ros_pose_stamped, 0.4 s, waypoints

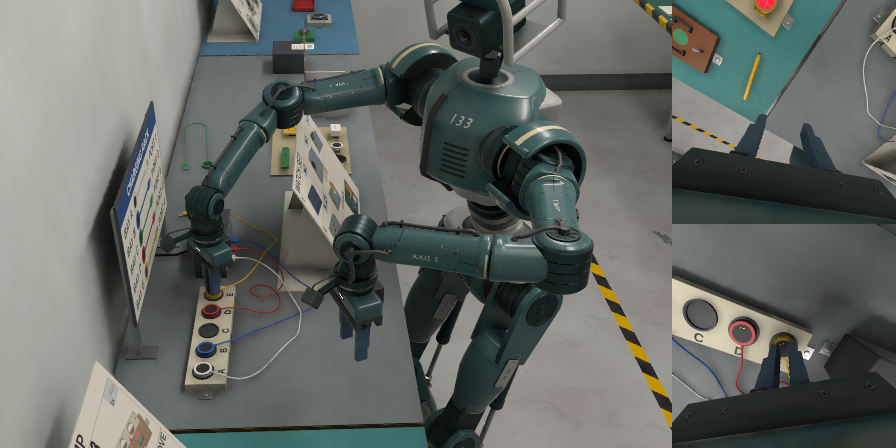R 588 -117 894, 1 1 -100, 24 -97 0, 12. L 460 314 1045, 1 0 -100, -1 -100 0, 48. Base. Camera 895 1214 1951, -34 -76 -56, -91 41 0
right_pose: {position: {x: 0.5883, y: -0.1167, z: 0.8940}, orientation: {x: -0.993, y: -0.120, z: -0.006, w: 0.002}}
right_gripper: {position: 0.0124}
left_pose: {position: {x: 0.4604, y: 0.3135, z: 1.0452}, orientation: {x: -1.000, y: 0.006, z: -0.004, w: 0.001}}
left_gripper: {position: 0.0481}
base: {forward: 0.0000, left: 0.0000, turn_left: 0.000}

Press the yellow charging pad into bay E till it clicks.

right_pose: {position: {x: 0.5884, y: -0.1167, z: 0.8851}, orientation: {x: -0.993, y: -0.120, z: -0.006, w: 0.002}}
left_pose: {position: {x: 0.4605, y: 0.3135, z: 1.0452}, orientation: {x: -1.000, y: 0.007, z: -0.003, w: 0.001}}
